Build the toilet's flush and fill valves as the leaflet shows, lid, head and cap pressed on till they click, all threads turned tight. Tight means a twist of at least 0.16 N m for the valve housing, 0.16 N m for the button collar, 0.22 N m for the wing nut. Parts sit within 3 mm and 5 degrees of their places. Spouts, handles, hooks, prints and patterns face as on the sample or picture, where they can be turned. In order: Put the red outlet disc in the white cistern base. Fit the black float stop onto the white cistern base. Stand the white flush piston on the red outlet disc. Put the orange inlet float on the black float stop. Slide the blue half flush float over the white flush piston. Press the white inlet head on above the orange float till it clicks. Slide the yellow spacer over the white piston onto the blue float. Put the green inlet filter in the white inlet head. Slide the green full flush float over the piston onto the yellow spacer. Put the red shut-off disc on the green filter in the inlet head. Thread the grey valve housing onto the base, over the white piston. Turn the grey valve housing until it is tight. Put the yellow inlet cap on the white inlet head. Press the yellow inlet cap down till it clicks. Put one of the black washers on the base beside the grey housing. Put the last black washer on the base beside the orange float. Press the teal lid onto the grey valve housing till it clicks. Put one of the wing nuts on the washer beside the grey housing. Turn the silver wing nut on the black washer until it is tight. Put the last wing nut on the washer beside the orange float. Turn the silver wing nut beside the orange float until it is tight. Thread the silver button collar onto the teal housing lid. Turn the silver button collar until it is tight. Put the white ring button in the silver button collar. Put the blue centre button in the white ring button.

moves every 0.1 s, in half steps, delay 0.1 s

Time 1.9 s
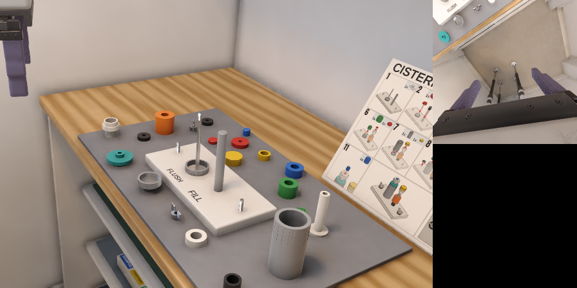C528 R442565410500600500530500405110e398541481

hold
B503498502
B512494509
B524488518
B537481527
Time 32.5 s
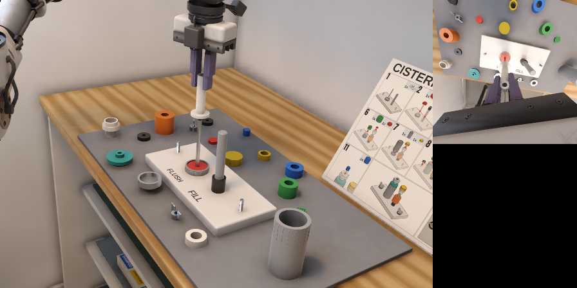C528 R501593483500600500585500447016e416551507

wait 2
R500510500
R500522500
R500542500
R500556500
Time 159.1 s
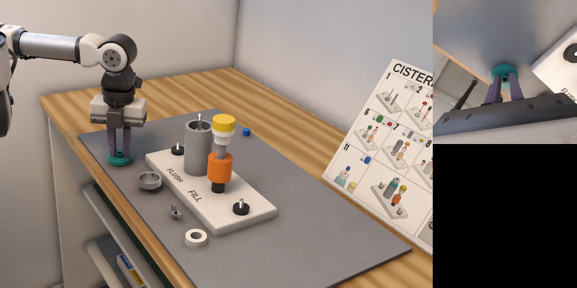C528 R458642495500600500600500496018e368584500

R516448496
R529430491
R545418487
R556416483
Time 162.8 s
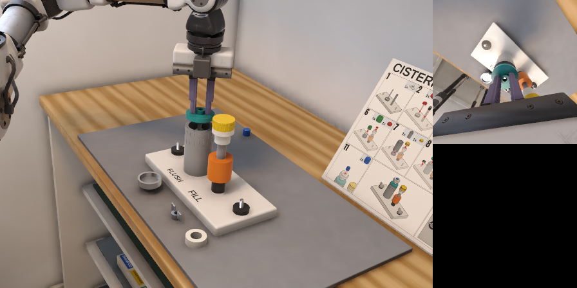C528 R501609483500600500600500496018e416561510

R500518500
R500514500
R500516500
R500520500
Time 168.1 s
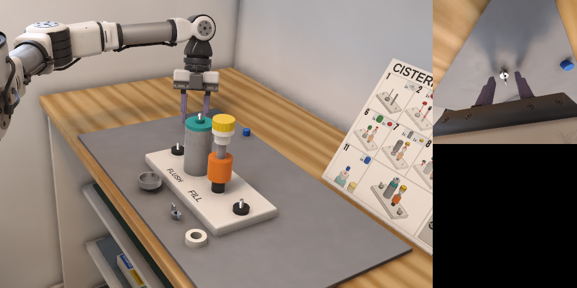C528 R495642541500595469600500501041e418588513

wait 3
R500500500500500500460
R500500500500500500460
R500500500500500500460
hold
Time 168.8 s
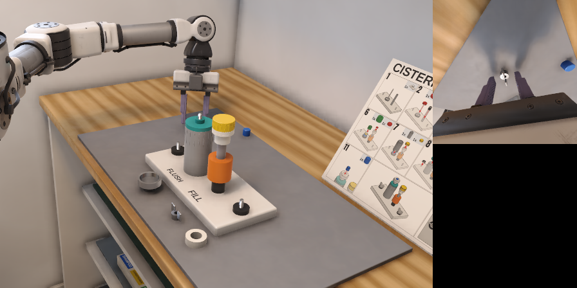C528 R495642541500595469600500501027e418588513

R500500500500500500473
hold
hold
hold
R500496500
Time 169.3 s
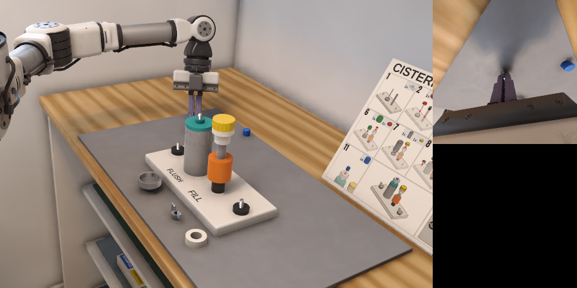C528 R495642541500595469600500501003e418588513

R500486498
R498470488500494500500
R494454473500484500500
R491448455500474500500
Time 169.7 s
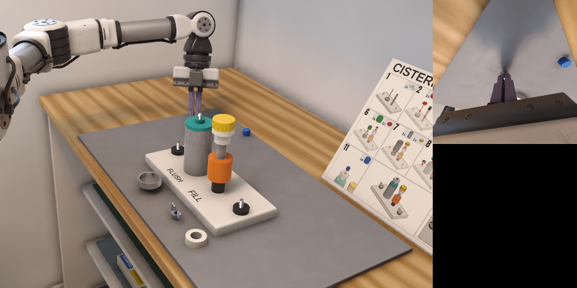C528 R495637538502595470600500505003e415585513

R491452443500468500500
R490462437498466500500
R490468435498464500500
R490474435498462500500
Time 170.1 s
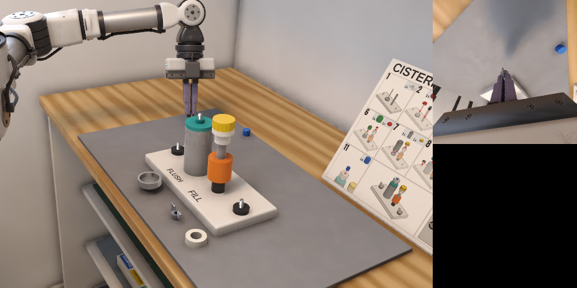C528 R493629526509595471596500529003e404582512

R490478435500462500500
R490482435500464500500
R490486435498464500500
R488490437498464500500
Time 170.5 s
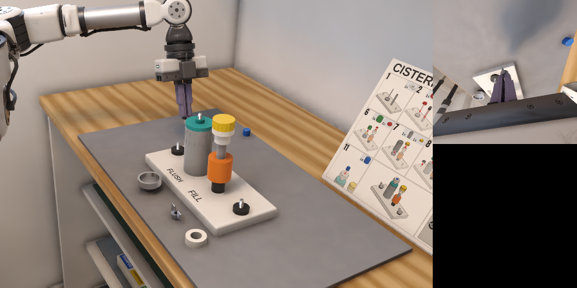C528 R491625513516595474585500552003e394581511

R489496441498466500500
R492504449500470500500
R494510460500476500500
R496514474500484500500
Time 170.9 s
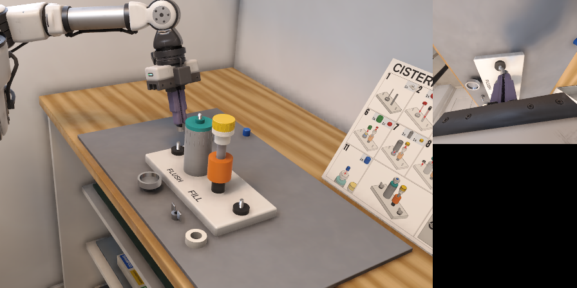C528 R490625503521595478572500569003e388579509

R498514486
R499512494498498498500
R500506498
hold
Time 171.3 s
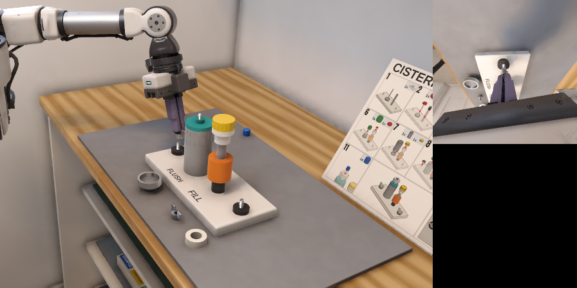C528 R489627501522595478570500572003e386581508

hold
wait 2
R500506502
R500514502
R500518500
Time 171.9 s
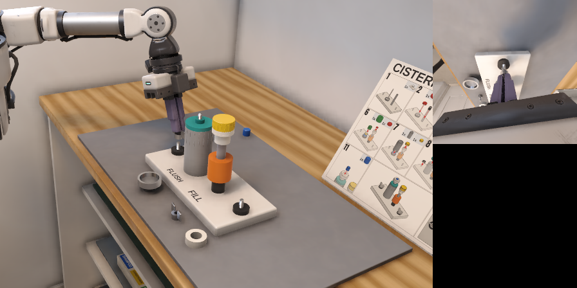C528 R489628501522595478570500572003e387581508

R500516500502500500500
R500512500
R500510500
hold
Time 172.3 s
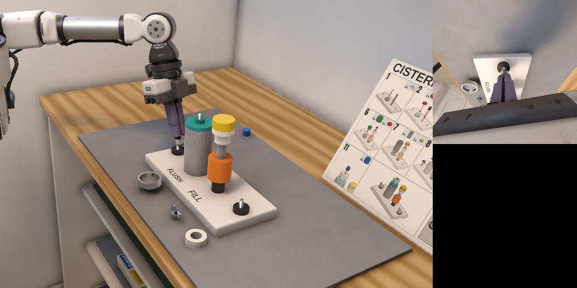C528 R489631501522595479570499572003e386582508

hold
hold
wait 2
R500506500
R500512500500500500540
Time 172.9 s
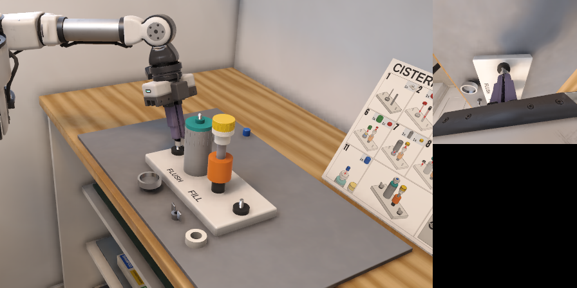C528 R489632501522595479570499572003e386583508

R500512500500500500540
R500506500500500500540
R500502500500500500534
hold
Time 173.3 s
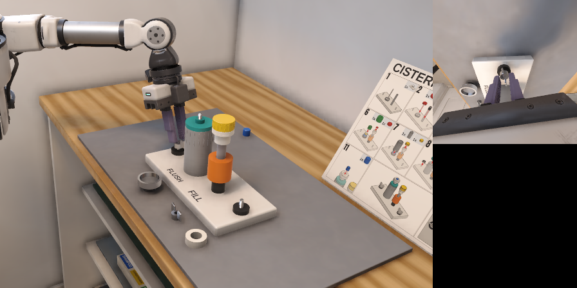C528 R489634501522595479570499572033e386584508

hold
hold
R507498507
R512498514
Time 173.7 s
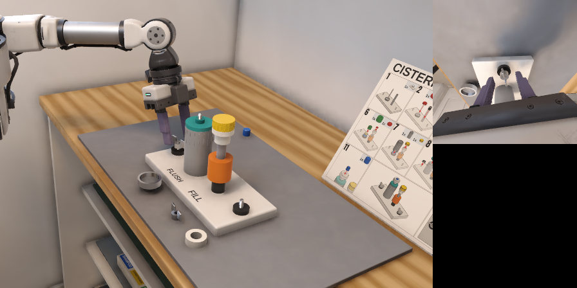C528 R490634501522595479570499572045e387584509

R504498524
R493500531
R493500535
R505500534
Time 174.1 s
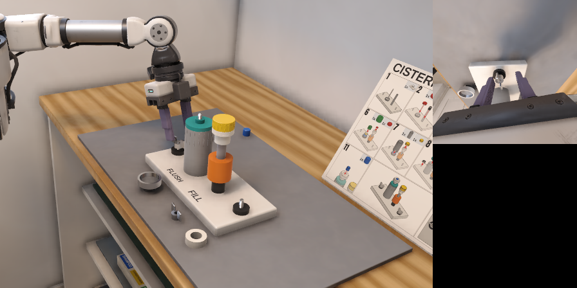C528 R489633507522595479570499572045e387584509

R518502526
R529500518
R535500503
R537500490
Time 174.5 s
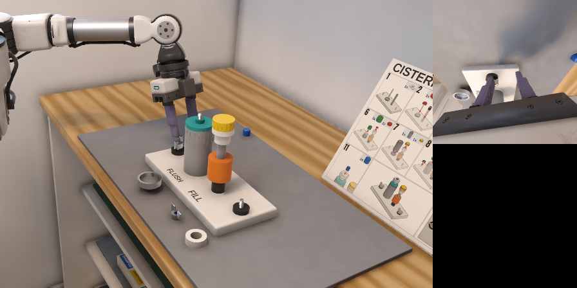C528 R494633510522595479570500572045e392583510

R533502475
R525500466
R510500462
R497500464
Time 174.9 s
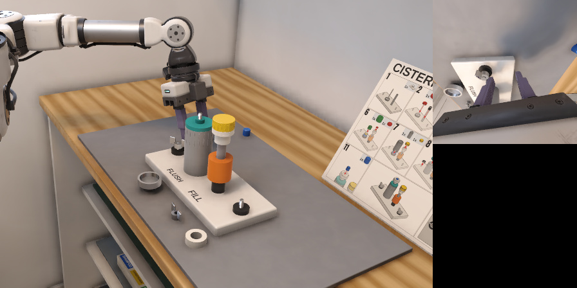C528 R499634505522595479570499571045e396583511

R482500474
R471500482
R463500496
R461502510
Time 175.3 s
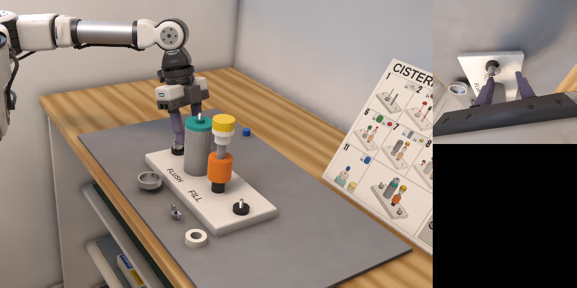C528 R494633501523595479570499572045e391583510

R467502525
R475502534
R490500538
R503500536
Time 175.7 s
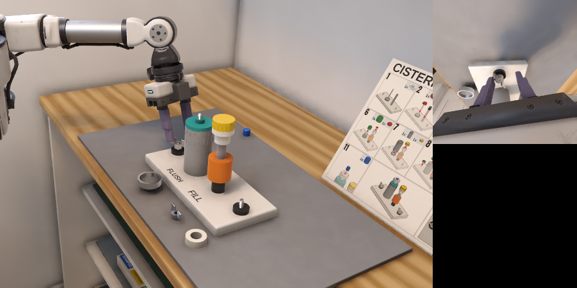C528 R489634507523595479570499572046e387584509

R520500525
R531502516
R537500502
R537500490
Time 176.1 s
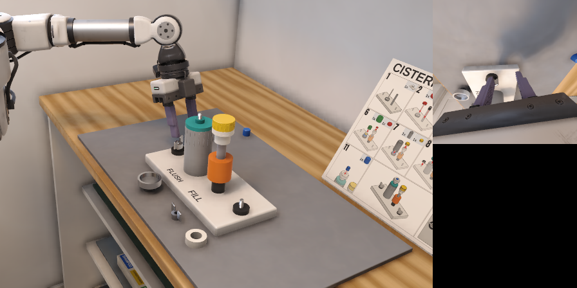C528 R494634510522595479570500572045e392583510

R531500475
R523500466
R510500462
R497500464
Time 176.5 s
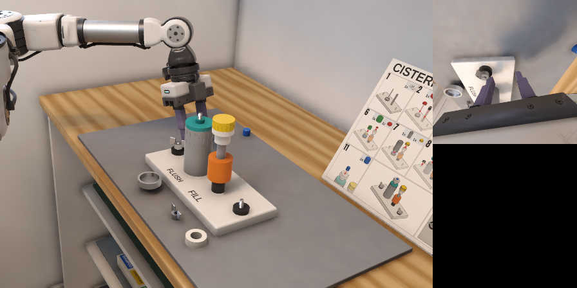C528 R499634505522595479570499571045e396583511

R482500474
R471500482
R463502496
R461502510
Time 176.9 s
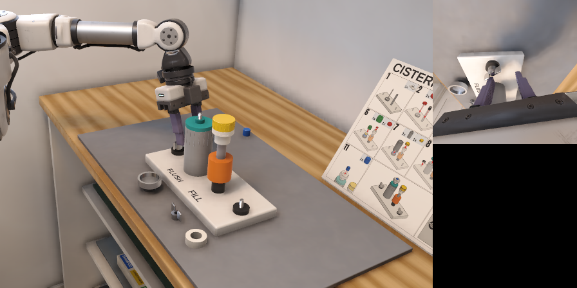C528 R494634501523595479570499572045e391583510

R467502525
R475502534
R490500538
R503500536
